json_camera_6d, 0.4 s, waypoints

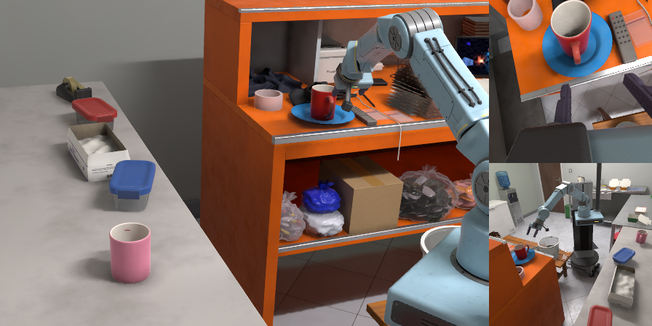R 267 -204 1979, -21 39 90, 97 -6 25, 72. Base. Camera 1601, 5 -92 -39
{"arm": {"position": [0.267, -0.204, 1.979], "rotation": [-0.154, -0.917, 0.367, 0.966, -0.063, 0.250], "gripper": 0.072}, "base": [0.000, 0.000, 0.000]}

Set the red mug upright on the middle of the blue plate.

{"arm": {"position": [0.269, -0.207, 1.972], "rotation": [-0.155, -0.916, 0.370, 0.966, -0.063, 0.250], "gripper": 0.072}, "base": [0.000, 0.000, 0.000]}
